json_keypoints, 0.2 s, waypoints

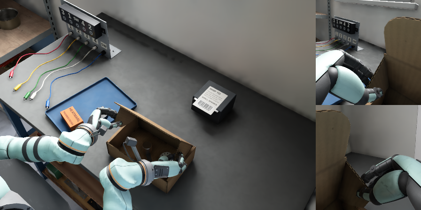R 461 -192 144, 79 24 -57, 35 -93 9, 0, tips 14 33 104, 22 45 105, 3 43 104. L 440 26 152, 76 -31 -58, -44 -90 -9, 14, tips 14 -25 104, 17 -53 106, 4 -49 105. Base. Camera 63 -451 928, 49 41 -76, 65 -76 1
{"right": {"points": [366.4, -220.5, 212.1, 457.1, -182.3, 142.7, 464.2, -201.0, 144.5], "thumb": [14.2, 33.3, 104.5], "index": [22.1, 44.7, 105.2], "middle": [3.2, 43.2, 104.2]}, "left": {"points": [349.5, 63.3, 220.7, 432.8, 10.7, 150.1, 447.5, 41.0, 153.0], "thumb": [14.4, -24.9, 104.1], "index": [17.3, -53.5, 105.7], "middle": [4.3, -49.0, 105.4]}, "base": [0.0, 0.0, 0.000]}

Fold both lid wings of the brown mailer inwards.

{"right": {"points": [366.8, -219.8, 210.8, 456.6, -181.2, 140.4, 463.8, -199.8, 142.2], "thumb": [13.7, 48.8, 97.9], "index": [16.8, 31.3, 98.8], "middle": [3.5, 41.2, 102.7]}, "left": {"points": [329.3, 80.2, 259.8, 405.1, 16.0, 186.1, 437.0, 65.5, 200.6], "thumb": [13.0, -13.0, 104.6], "index": [17.4, -66.6, 104.8], "middle": [3.3, -65.7, 105.1]}, "base": [0.2, -0.1, 0.000]}
